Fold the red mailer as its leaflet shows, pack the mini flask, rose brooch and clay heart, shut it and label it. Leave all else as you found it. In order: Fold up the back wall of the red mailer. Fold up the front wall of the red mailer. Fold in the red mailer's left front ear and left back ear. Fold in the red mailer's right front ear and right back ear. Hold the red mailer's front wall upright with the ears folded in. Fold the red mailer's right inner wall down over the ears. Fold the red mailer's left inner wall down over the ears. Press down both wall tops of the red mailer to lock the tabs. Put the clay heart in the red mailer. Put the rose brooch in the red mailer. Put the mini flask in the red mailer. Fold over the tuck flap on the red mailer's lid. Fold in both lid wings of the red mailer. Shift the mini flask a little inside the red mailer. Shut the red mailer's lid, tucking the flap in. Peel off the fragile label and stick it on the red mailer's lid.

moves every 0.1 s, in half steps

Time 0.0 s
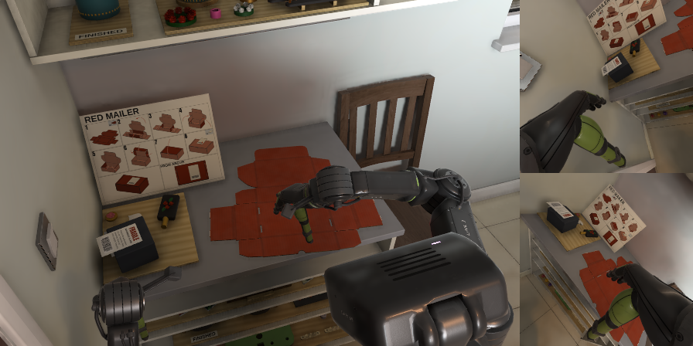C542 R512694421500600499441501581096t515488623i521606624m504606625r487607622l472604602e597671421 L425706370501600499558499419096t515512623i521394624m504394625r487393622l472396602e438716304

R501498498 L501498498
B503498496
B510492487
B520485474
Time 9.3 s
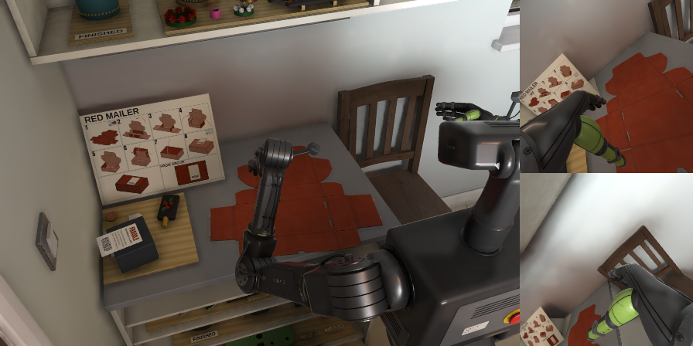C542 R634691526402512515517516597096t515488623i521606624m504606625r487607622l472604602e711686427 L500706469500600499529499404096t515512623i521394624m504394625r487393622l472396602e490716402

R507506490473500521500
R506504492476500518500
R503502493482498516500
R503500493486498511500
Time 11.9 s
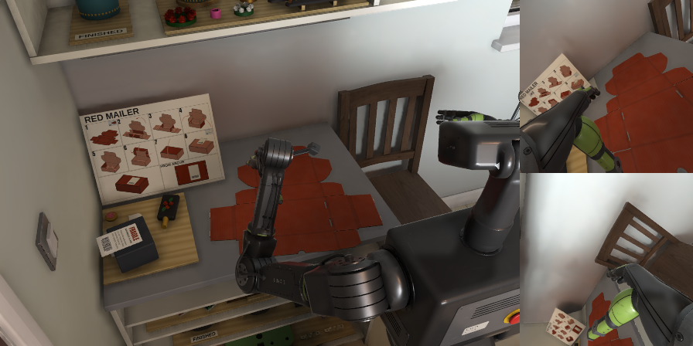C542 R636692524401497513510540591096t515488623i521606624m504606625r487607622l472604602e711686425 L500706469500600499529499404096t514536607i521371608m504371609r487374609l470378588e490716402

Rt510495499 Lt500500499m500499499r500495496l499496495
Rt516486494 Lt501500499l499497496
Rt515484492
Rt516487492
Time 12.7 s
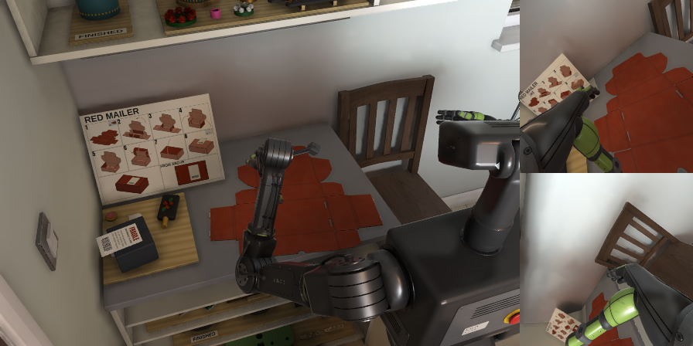C542 R636692524401497513510540591096t546471612i521606624m504606625r487607622l472604602e711686425 L500706469500600499529499404096t515536606i521370607m504370608r487369605l470376585e490716402

Rt510500497
Rt512500495
Rt514500493
Rt514500493
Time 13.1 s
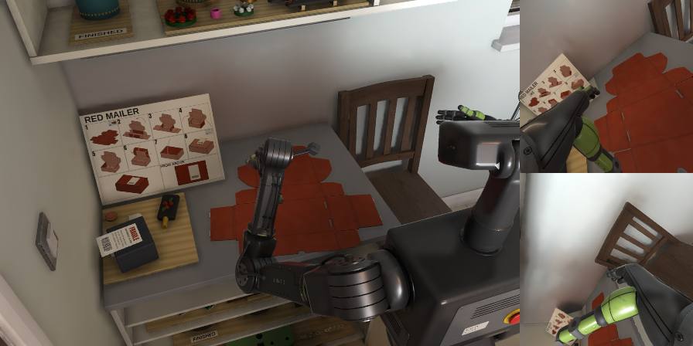C542 R636692524401497513510540591096t562472607i521606624m504606625r487607622l472604602e711686425 L500706469500600499529499404096t515536606i521370607m504370608r487369605l470376585e490716402

Rt513501493
R499498497498500499500t512501493
R505514485490496508500t513500490 L506508501504514506500e486500483
R513534471478490519500t513501489 L516518503508532512500e466498460
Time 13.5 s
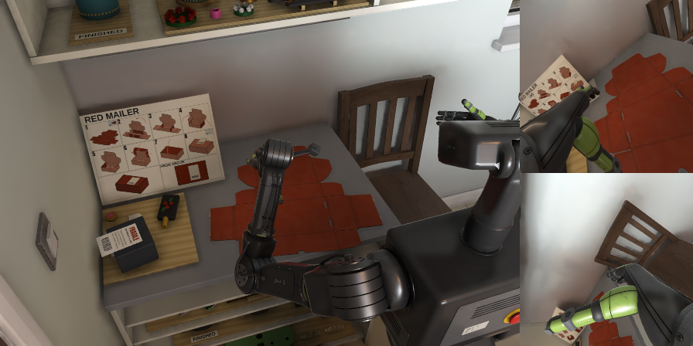C542 R636693523401495512508544589096t578477600i521606624m504606625r487607622l472604602e712686424 L501707469498600500524501403096t515536606i521370607m504370608r487369605l470376585e489716400

R518546462469486523500t513501489e498540479 L522524501509542513500e459496450
R518550460468484527500t511502491e493556477 L522528501511546514500e473504454
R519552458467484529500t509502491e489562477 L521528503511546514500
R521550459467484529500t510500487e485562475 L522528504511546514500
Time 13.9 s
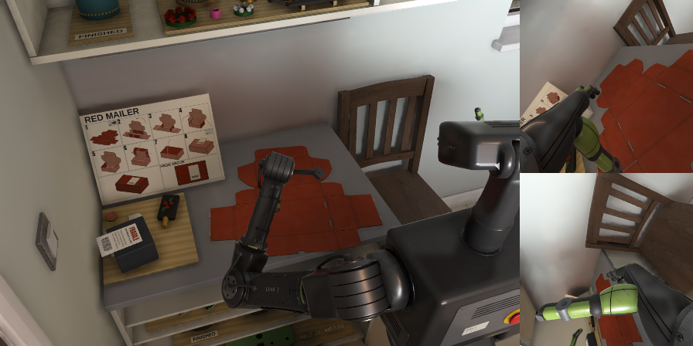C542 R641704514403476504488564576096t594483589i521606624m504606625r487607622l472604602e711696419 L506713470489599510490509401096t515536606i521370607m504370608r487369605l470376585e483717391

R522552457465484528500t511501485e479564479 L521530503510544516500
R520552456466484526500t511504487e475564478 L519528502510544516500
R518552456466484526500t509505488e470564479 L519528502511546514500
R517552457468484527500t508505487e468558483 L519530502511546514500
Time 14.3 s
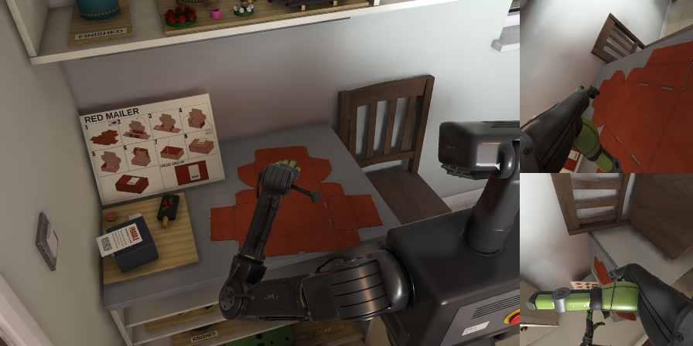C542 R646715505410457502465576554096t607488574i521606624m504606625r487607622l472604602e705710414 L510719472483596523455513412096t515536606i521370607m504370608r487369605l470376585e482719384

R518550460470484526500t508503485e471546487 L520528505510544516500
R517544464471486524500t506504488e472542489 L520528505510544516500
R509526476482490516500t505503489e479528493 L519528502511544514500
Rt505502486e490512498 L519530502511546514500
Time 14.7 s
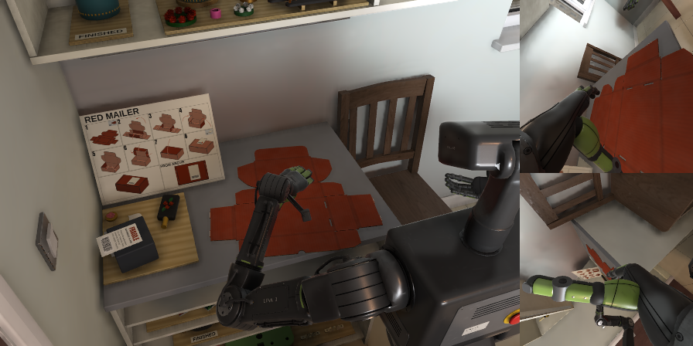C542 R650724498418443504448578535096t615494560i521606624m504606625r487607622l472604602e700719411 L515725473482592535430513430096t515536606i521370607m504370608r487369605l470376585e480720380

R499496497t504504487 L518528504510546516500
Rt504505485 L518530504510544516500
Rt503503485 L518528504510544516500
L518530504510546516500
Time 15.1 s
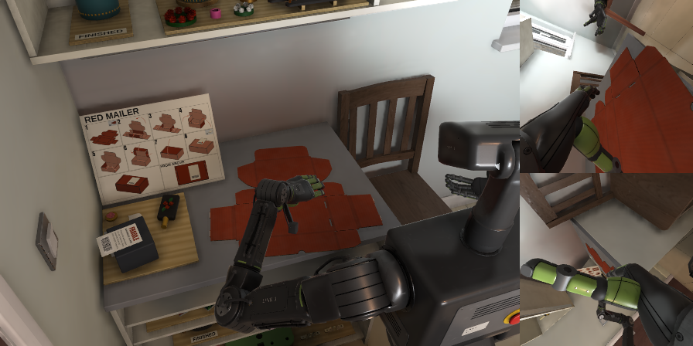C542 R650724497419442503446577534091t620500543i521606624m504606625r487607622l471604602e700719411 L519732475486587548409508459096t515536606i521370607m504370608r487369605l470376585e480719380

Rt502503492 L516538503509544513500
Rt501502496 L514548504508538512500
L508558502507524510500
L503562499503510503500
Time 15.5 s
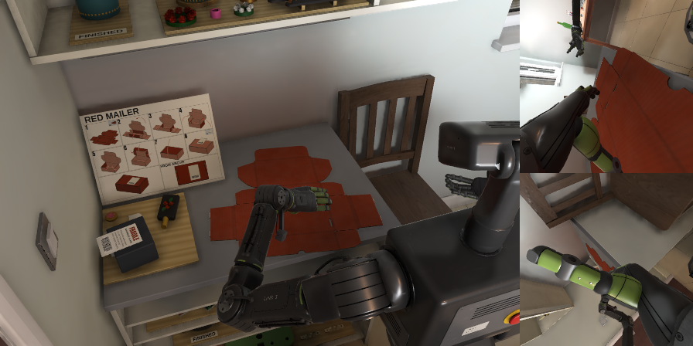C542 R650724497419442503446577534084t623507535i521606624m504606625r487607622l471603603e700719411 L523743477494582557401500490096t515536606i521370607m504370608r487369605l470376585e481721381

L501556498
L499546497
L499536497
L499528497
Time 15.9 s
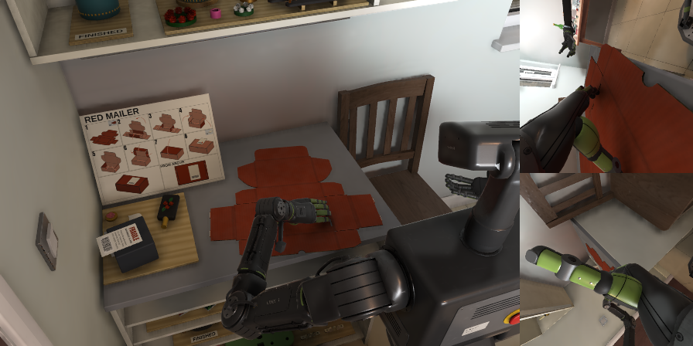C542 R650724497419442503446577534084t623506535i521606624m504606625r487607622l471603603e700719411 L523754477495582557400500491096t515536606i519369606m504370608r487369605l470377585e484724379

L497518497
L497514497
Li504503503
Li505504503
Lt503500501
Li506505504
R497500501 Lt504500501i507505504
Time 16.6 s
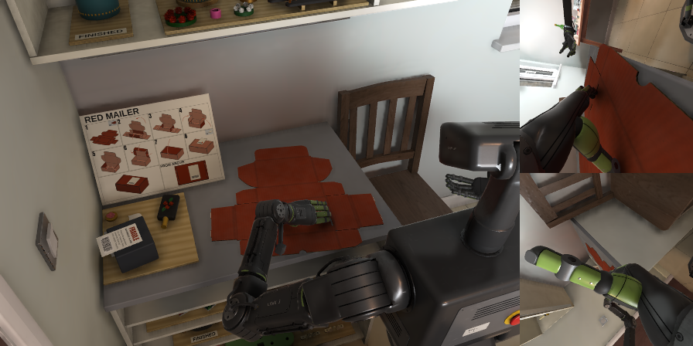C542 R650724497419442503446577534085t623506535i521606624m504606625r487607622l471603603e700719411 L524755476496582558400501491096t513537606i517368605m504370608r487369605l470376585e484724378

R497500503 Li507505505
Lt504499501i508506505
Lt504499501i508506505
Lt504499501i509507505
Lt504499501i509507505
Lt504499501i510508506
L496516498t504499501
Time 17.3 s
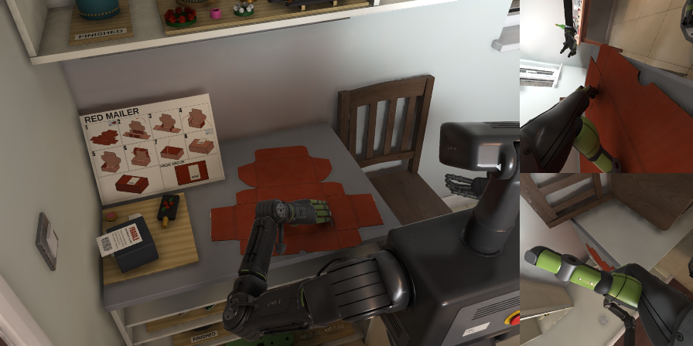C542 R650724497419442503446577534085t623506534i521606624m504606625r487607622l471603603e699720412 L524755477496582558400502491096t515537606i519369605m504370608r487369605l470376585e484724378

L505516498498502504500i510508506
L528518497498508504500t504499501i510509506
L551518499497512505500
R499500502 L559518501497514505500
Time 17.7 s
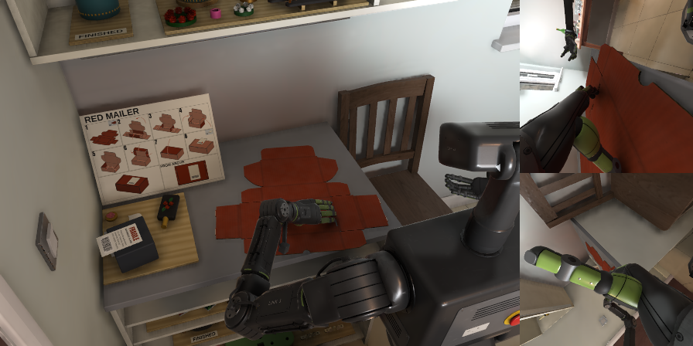C542 R649724497419442503446577534085t623505534i521606624m504606625r487607622l471603603e699720412 L529754477499581558400502495096t515537605i521370607m504370608r487369605l470376585e486725380

L560518503497514505500t504498502
L561518502497514505500
L559518501497514505500i509507505
L559518501497514505500
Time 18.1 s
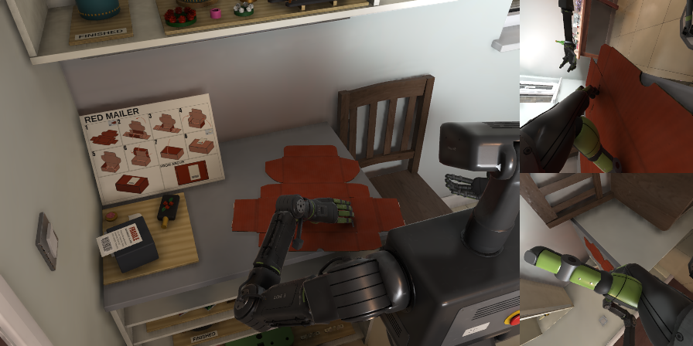C542 R650724497419442503446577534086t623505534i521606624m504606625r487607622l471603603e699720412 L543754478504581558400502505096t516537605i521371607m504370608r487369605l470376585e490727386

L559518501497514505500
L561518502497514505500t503497503
L561518502500512504500
L559518501500512504500
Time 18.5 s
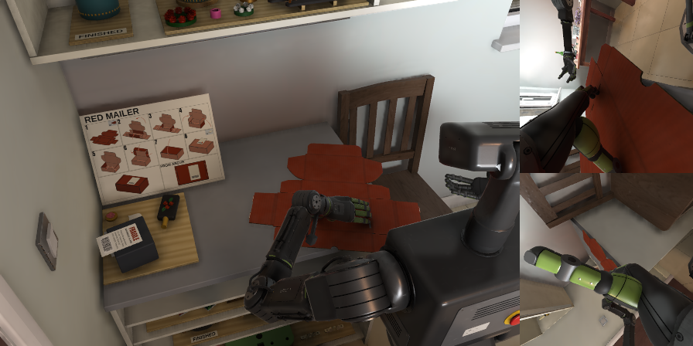C542 R650724497419442503446577534086t623505534i521606624m504606625r487607622l471603603e699720412 L557754479510581557401502514096t515537606i522371607m504370608r487369605l470376585e496728392

L557518500499514506500i508507505e537508524
L557518500499514506500
L544520500499510506500
L522520499i507507505
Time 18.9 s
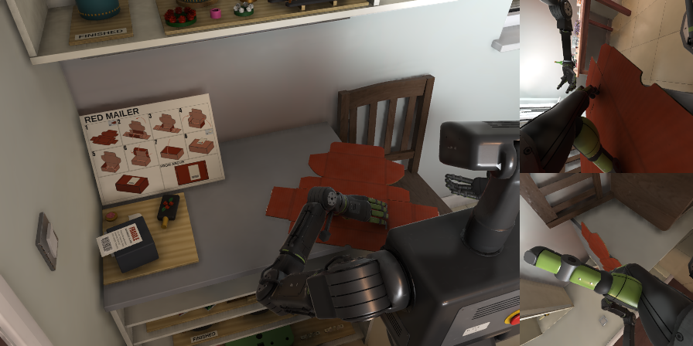C542 R650724497419442503446577534086t623505534i521606624m504606625r487607622l471603603e699719412 L569754479515581556403502523096t515537606i522370607m504370608r487369605l470376585e503729397

L503518497499502506500
hold
hold
R493528506493500501500 Lt503497502i507507505
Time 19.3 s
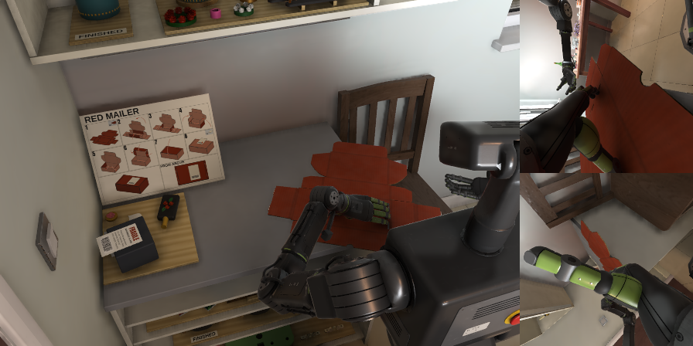C542 R650724497419442503446577534086t623505534i521606624m504606625r487607622l471603603e699719412 L570754479515581556403502524096t515537606i522370607m504370608r487369605l470376585e504729398

R489558510488500501500
R486574511488500503500
R483580512485500504500
R475582511485500504500
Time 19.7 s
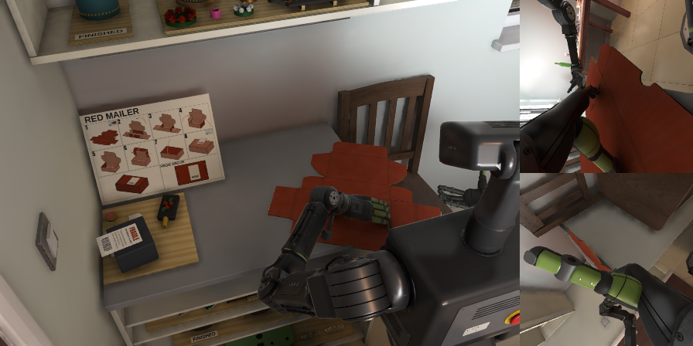C542 R647740500420441509444579526086t623505534i521606624m504606625r487607622l471603603e692724416 L570754479516581556403502524096t515537606i521370607m504370608r487369605l470376584e504729398

R467576509486500502500 Li507506505
R456566510486500502500
R445550510488500501500 Lt502497502
R431526510
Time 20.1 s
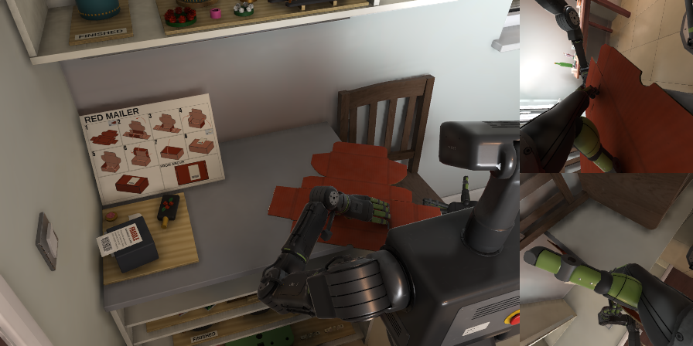C542 R637755502421440514442580518086t623505534i521606624m504606625r487607622l471603603e682729422 L569754479516581556403502524096t515536606i521370607m504370608r487369605l470376584e504729398

R424504511 Lt502498502
R423494513 L499518497i507507504
R422490512
R424488511503500499500e480510504
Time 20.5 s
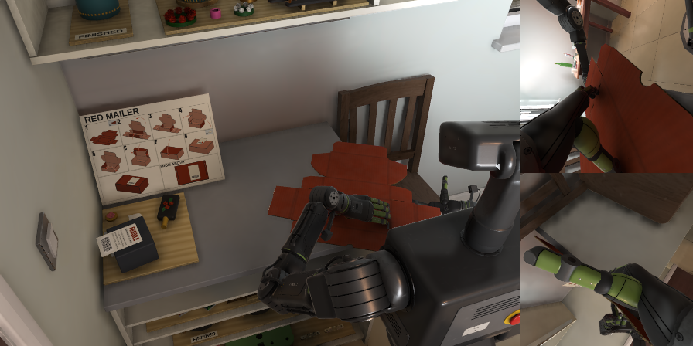C542 R621755505421440515443580518086t623505534i521606624m504606625r487607622l471603603e675733423 L570754479516581556403502524096t515537606i521371607m504370608r487369605l470376584e504729398

R428486509507502499500e480508504 Lt503498502
R443478505518502495500
R457468498530500492500
R471466496535500492500
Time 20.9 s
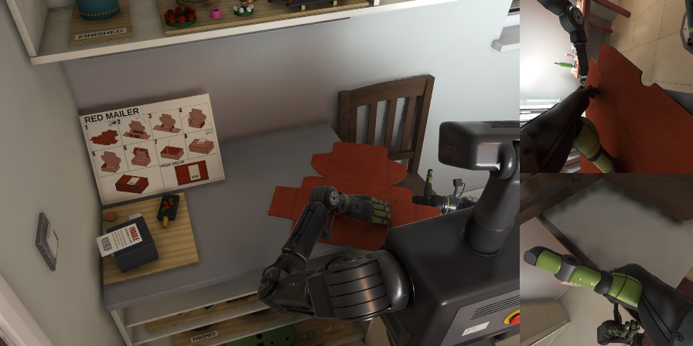C542 R607750506419441507445578529086t623505534i521606624m504606625r487607622l471603603e672734423 L570754479516581556403502524096t515537606i521371607m504370608r487369605l470376584e504729398

R481470493535500492500
R488478492535500492500
R495484491536500493500
R498484490536498493500
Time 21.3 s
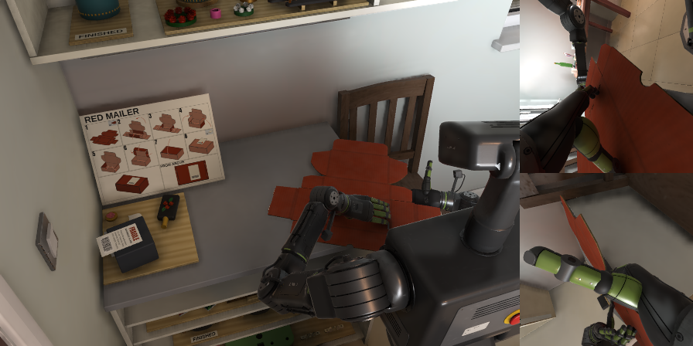C542 R605745504416447492450571550087t623505534i520608623m504606625r487607622l471603603e672735422 L570754479516581556403502524096t515537606i521371607m504370608r487369605l470376584e504729398

R496484489536498493500 Li507506504
R494484489536500493500
R495484487536500493500
R493484486536498493500
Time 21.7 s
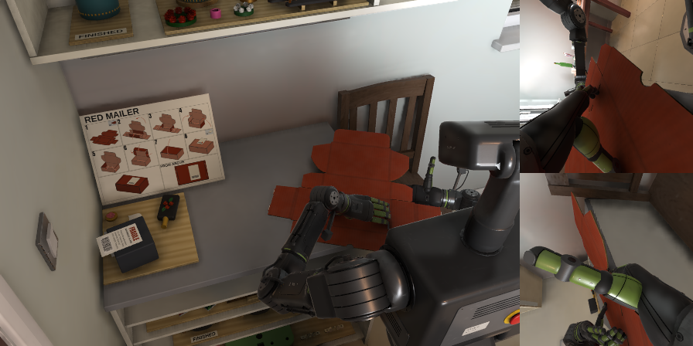C542 R604743501412458478455559568089t623505534i520611622m504606625r487607622l471603603e672735421 L570754479515581556403502524096t515537606i521371607m504370608r487369605l470376584e504729398

R494486484536498494500
R492488483537498495500
R493490481538498493500 Li507505505
R491490481536498493500
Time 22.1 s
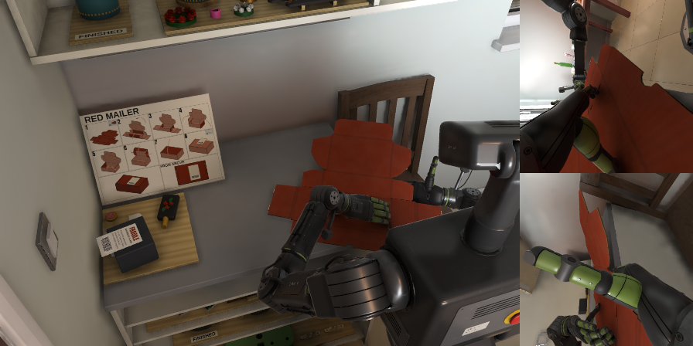C542 R603742498410471468458541581089t623505534i520612621m504606625r487607622l471603603e671736419 L570754479515581556403502524096t515537606i521370606m504370608r487369605l470376584e504729398

R491492481536498493500
R492494479536496493500
R492494479536496494500
R492496479537494495500 Lt503497501i507506504
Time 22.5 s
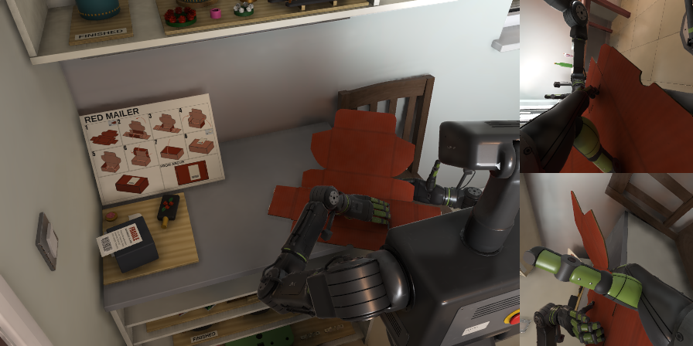C542 R603742494408486462460520589089t623505534i519612622m504607625r487607622l471603603e671737417 L570754479516581556403502524096t515537606i521370607m504370608r487369605l470376584e504729398

R493498481538492493500
R495498482536490493500
R496500485534486494500 Lt503498501
R498502486535484492500e502492519
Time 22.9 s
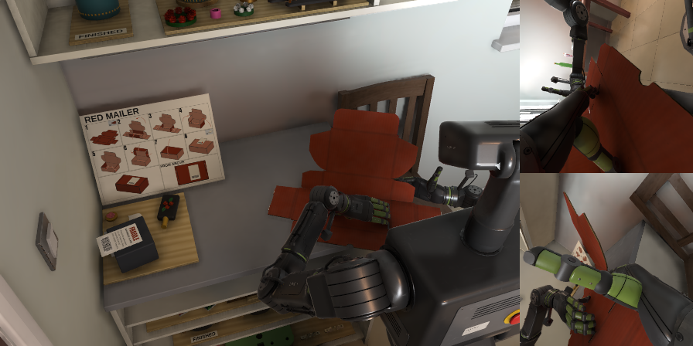C542 R602742491410501456456500590089t623505534i519611622m504607625r487607622l471603603e670737418 L570754479516581556403502524096t515536606i521370607m504370608r487369605l470376584e504729398

R498502486533484491500e507490519 Lt503499501
R498502486533484491500
R497502488531484490500
R498502490519488493500 Lt502499501
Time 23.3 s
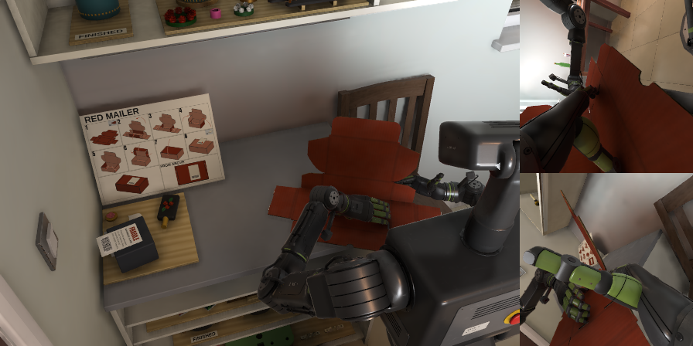C542 R603743489416521450446480582088t623505534i519610623m504607625r487607622l471603603e671736421 L570754479516581556403502524096t515536605i521370607m504370608r487369605l470376584e504729398

Li506507505
Lt502499500i506507504
hold
R496502494501498498500
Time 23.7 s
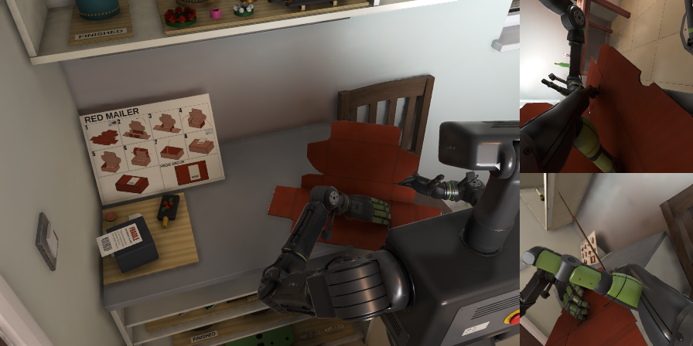C542 R603744489417523449444478580088t623505534i520609623m504607625r487607622l471603603e671735422 L570754479516581556403502524096t515537605i521371607m504370608r487369605l470376584e504729398

R497502492514494493500
R499504488526488488500 Lt503500500
R499504488531484486500 Li507506505
R497506488531484486500
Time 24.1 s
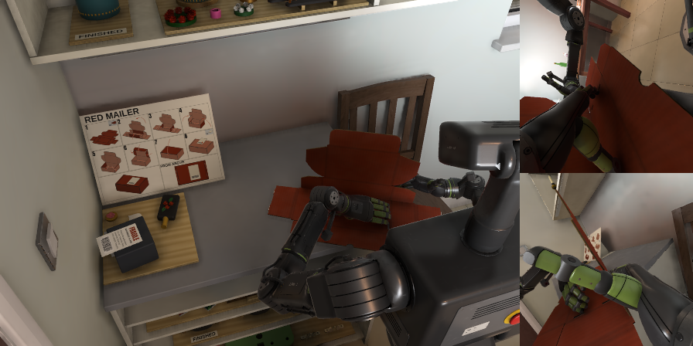C542 R603745487423537449438470572088t623505534i520609623m504607625r487607622l471603603e672734423 L570754479516581556403502524096t515537605i521371606m504370608r487369605l470376584e504729398

R497506488530486483500
R499506488530488483500
R499508488530488483500
R497508488531488481500 L496518498499500506500
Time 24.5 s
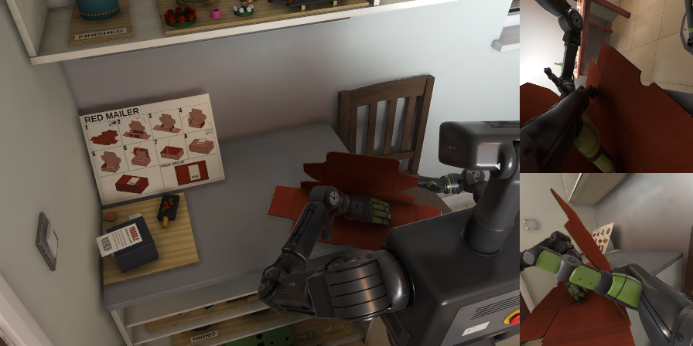C542 R603746486432557454428462558088t623505534i520609623m504607625r487607622l471603603e674733425 L570754479516581556403502524096t515537605i521370607m504370608r487369605l470376584e504729398

R499508488531488481500
R498508490529490480500
R498508490526492481500
R500506491523494484500 Li507505505
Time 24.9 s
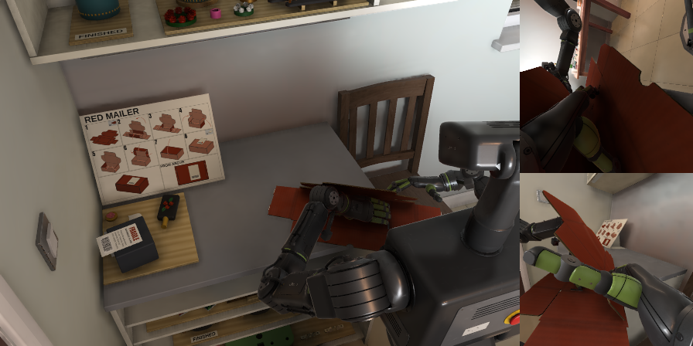C542 R604748485443574464420461546088t623505534i521609623m504607625r487607622l471603603e677731424 L570754479516581556403503524096t515537605i521371607m504370608r487369605l470376584e504729398

R498504495514496489500 Lt502499500
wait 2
Li507506504
hold
Lt503500500i507506503
hold
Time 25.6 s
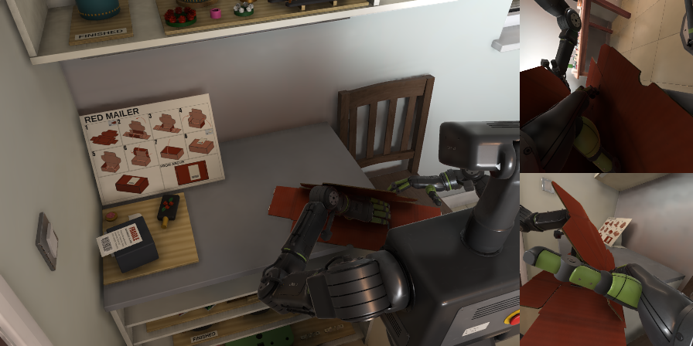C542 R604748484448580470417461541088t623505534i520610623m504607625r487607622l471603603e678731424 L570754479516581556403503524096t515537605i521370607m504370608r487369605l470376584e504729398

hold
Lt503500500
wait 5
R497506497499498497500
hold
Li507505504
hold
hold
hold
hold
Li508505505
hold
hold
hold
hold
Li508505503
hold
hold
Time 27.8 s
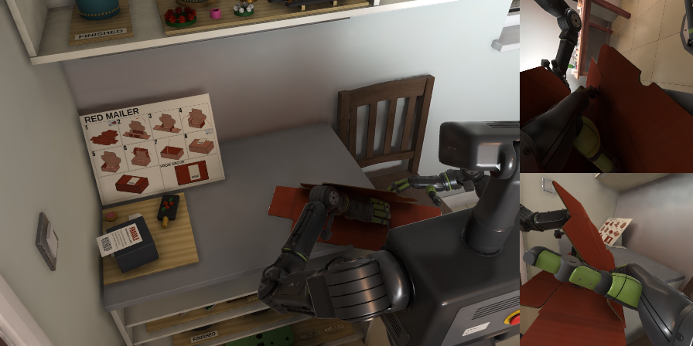C542 R604748484448580470417461540089t623504534i520610623m504607625r487607622l471603603e678731424 L570754479516581556403503524096t515537605i521370607m504370608r487369605l470376584e504729398

R500502500481502507500
R500498504466508517500
R498496508459510523500
R499494511456512524500
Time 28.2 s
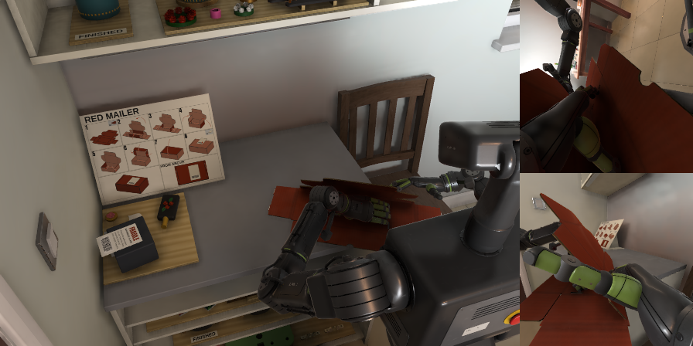C542 R604747485438566458424461552088t623504534i521608623m504607625r487607622l471603603e676732425 L570754479516581556403503524096t515537605i521370607m504370608r487369605l470376584e504729398

R499494511457514522500
R498494510458514520500
R498494510458516520500
R498494510456516519500
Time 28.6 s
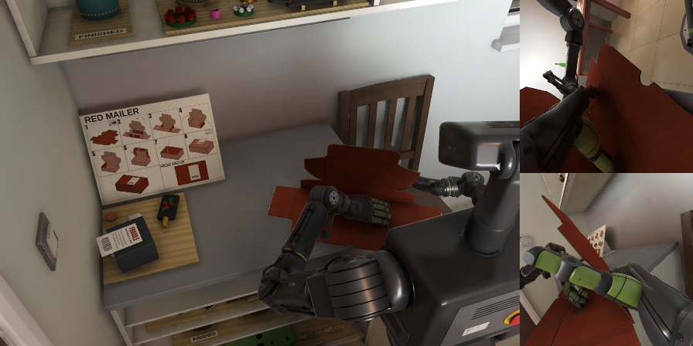C542 R603745487423538448437470572087t623504534i521607624m504607625r487607622l471603603e672734423 L570754479516581556403503524096t515537605i521370607m504370608r487369605l470376584e504729398

R498494510457516518500
R502494510460518515500
R524494509471514511500
R551494508484508506500
